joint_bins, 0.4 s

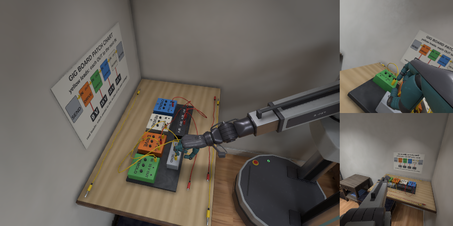R joints -31 74 70 -26 -9 37, 672 377 139, 40 32 -86, 84 26 48, 8, tips 18 29 104, 18 67 105, 6 36 87, -9 31 78, -18 33 71. Torso joints 695. Base. Camera 548 820 902, 25 -64 -72, -94 -35 -1

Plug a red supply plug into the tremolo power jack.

124 128 131 137 115 128 21 128 128 128 128 128 128 128 128 128 128 128 128 128 128 128 128 128 128 128
